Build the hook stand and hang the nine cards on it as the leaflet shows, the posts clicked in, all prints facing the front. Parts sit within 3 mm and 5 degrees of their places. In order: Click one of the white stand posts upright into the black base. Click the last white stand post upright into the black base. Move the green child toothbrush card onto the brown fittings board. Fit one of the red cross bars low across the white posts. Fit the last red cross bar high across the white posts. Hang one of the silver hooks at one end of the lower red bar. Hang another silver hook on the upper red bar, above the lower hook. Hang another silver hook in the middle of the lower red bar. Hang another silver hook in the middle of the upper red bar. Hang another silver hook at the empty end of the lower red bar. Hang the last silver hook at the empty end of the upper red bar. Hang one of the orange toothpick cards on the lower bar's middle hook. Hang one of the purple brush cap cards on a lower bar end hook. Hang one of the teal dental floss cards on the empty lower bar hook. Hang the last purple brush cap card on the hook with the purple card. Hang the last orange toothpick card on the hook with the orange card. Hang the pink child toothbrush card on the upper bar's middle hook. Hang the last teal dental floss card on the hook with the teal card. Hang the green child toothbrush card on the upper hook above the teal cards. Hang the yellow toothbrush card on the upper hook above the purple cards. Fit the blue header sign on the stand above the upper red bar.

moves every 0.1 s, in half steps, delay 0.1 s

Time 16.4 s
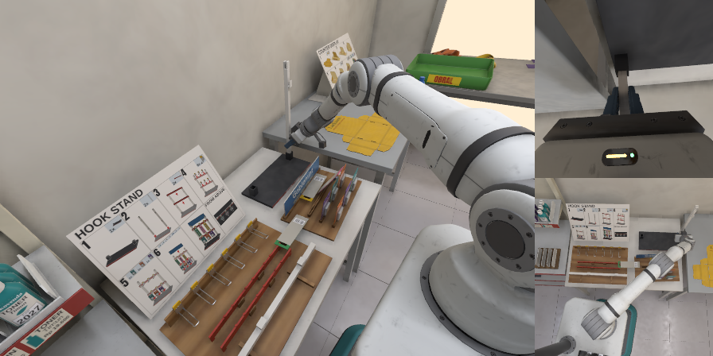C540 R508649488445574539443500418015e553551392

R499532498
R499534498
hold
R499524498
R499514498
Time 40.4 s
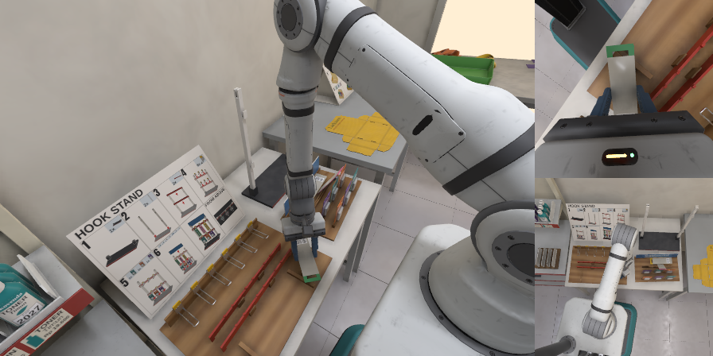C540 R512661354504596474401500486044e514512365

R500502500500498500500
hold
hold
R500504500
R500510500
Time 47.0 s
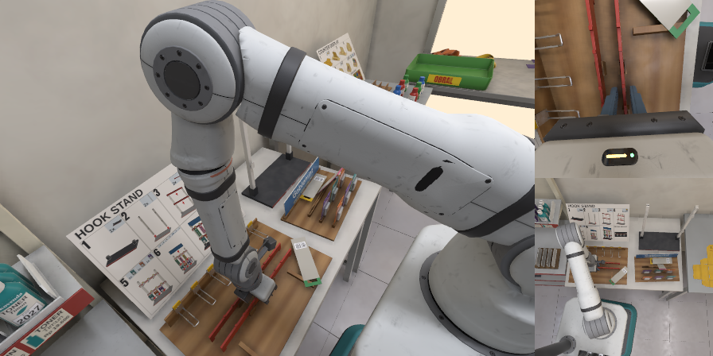C540 R480664331511598518582501442021e481515319

hold
R500500500500500500479
hold
hold
hold
hold
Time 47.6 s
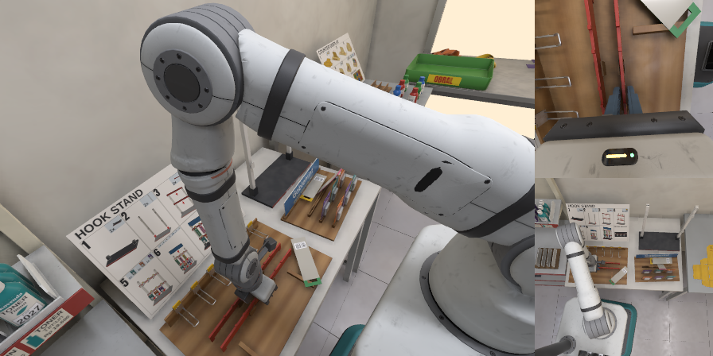C540 R480665331511598518582501442008e481515319

hold
hold
hold
R500488500
R500474500
R501454502
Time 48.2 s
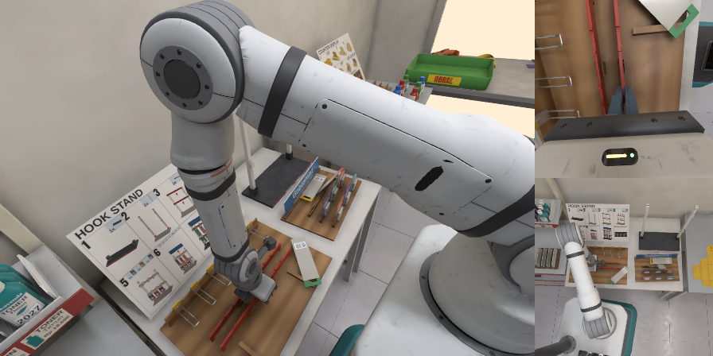C540 R480663331511598517581501442004e481515319

R501436509
R507430533
R516432561499500498500
R520442582
R524452592
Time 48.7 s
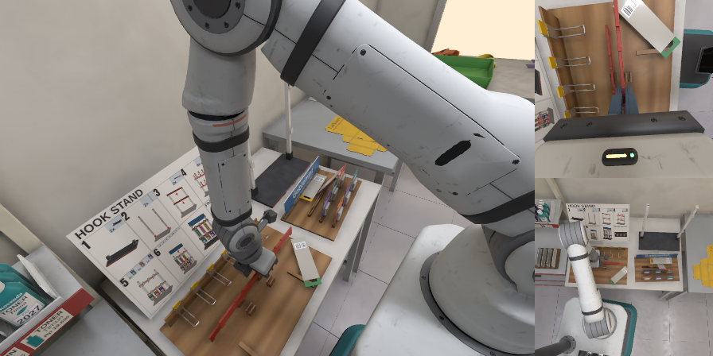C540 R482647340511598517582501442004e491500322

R525460598
R525464601
R526466602
R526470602
R526472602
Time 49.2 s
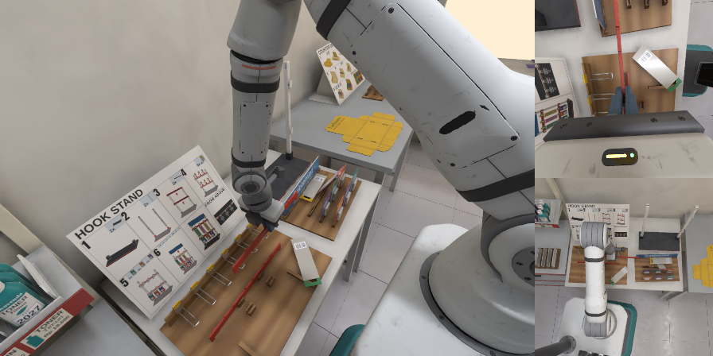C540 R489637367512598517581500442004e506492338

R524474603
R524476603
R526476602
R526476602
R524476603
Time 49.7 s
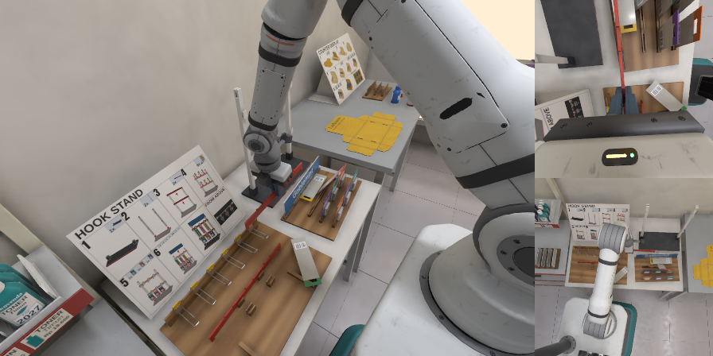C540 R496629398512598517582500442004e520492352

R524478606
R523478605
R523480605
R520480604
R517480606
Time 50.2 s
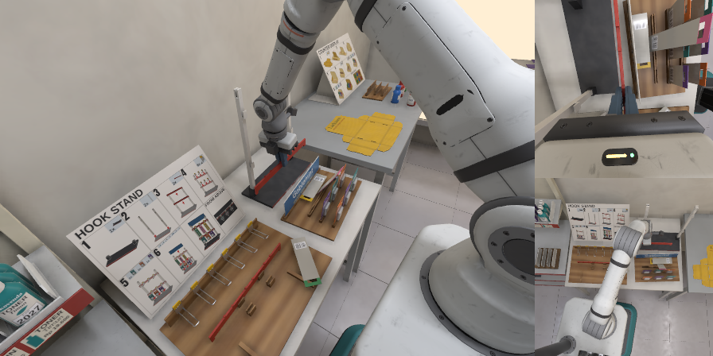C540 R501624423512598517582500442004e526496361

R512482607
R502486602
R491492592
R472500571
R458508549
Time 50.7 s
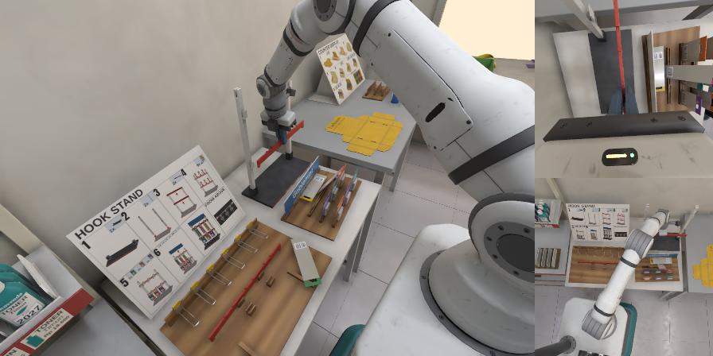C540 R501621452512598517582500442004e529512374

R462508530
R475506516
R488502508
hold
hold
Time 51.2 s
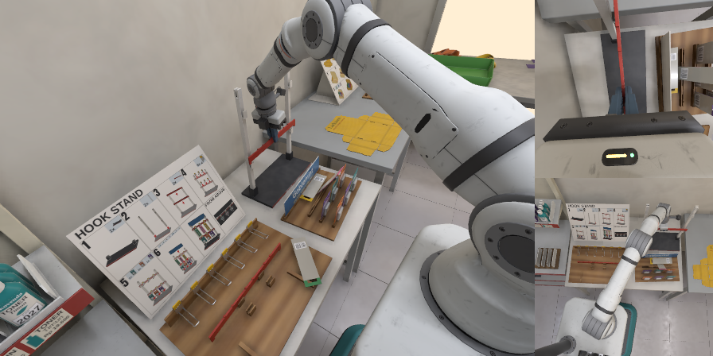C540 R494623456512598517582500442004e526519376

hold
R497500502
R493502504
R492504505
R492506505501500502500
R495510503
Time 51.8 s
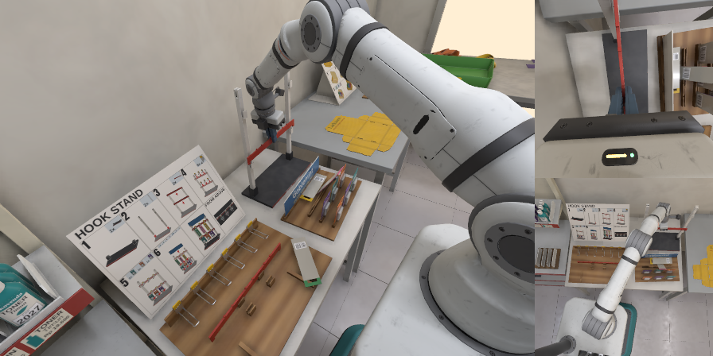C540 R493623457512598517582500442004e525521376

R498512501
R498516501
R500518500
R500518500
R500516500
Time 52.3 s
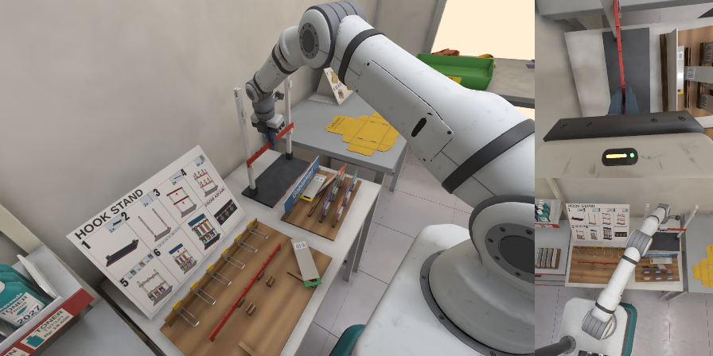C540 R493627457511598518582501442004e524523377

hold
R500502500
hold
hold
R500502500
R500506500500500500517
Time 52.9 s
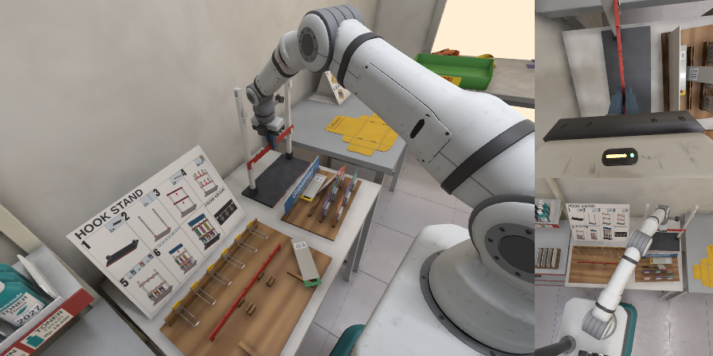C540 R493630457511598518582501442004e524525377

R500506500
hold
hold
hold
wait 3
R501490497
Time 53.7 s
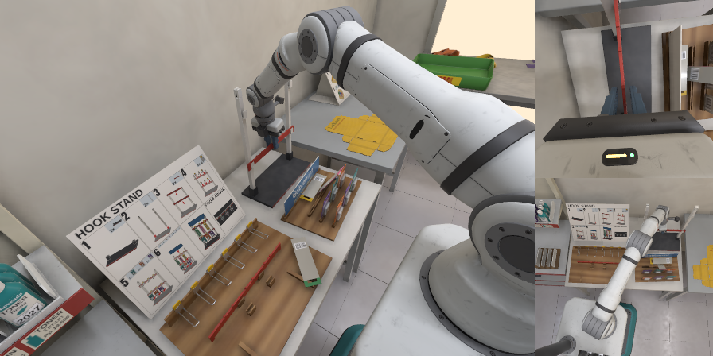C540 R493631457511598518582501442021e524526377

R499478496
R504464488
R512462478
R529470460502500499500
R542486439502500496500
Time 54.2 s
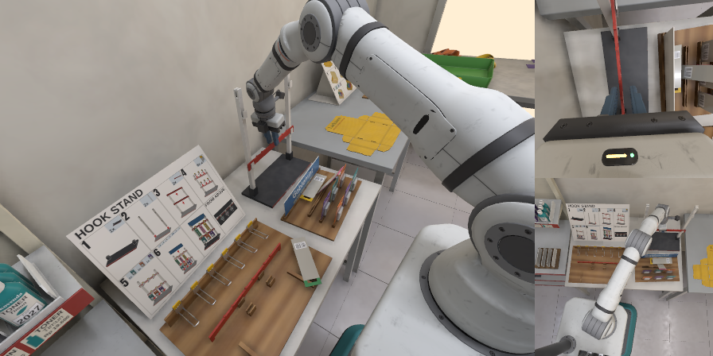C540 R494624455511598518582501442022e525519375

R535498418502500496500
R517506401502500496500
R501510395503500498500
R492510393503500498500
R486512394502500496500
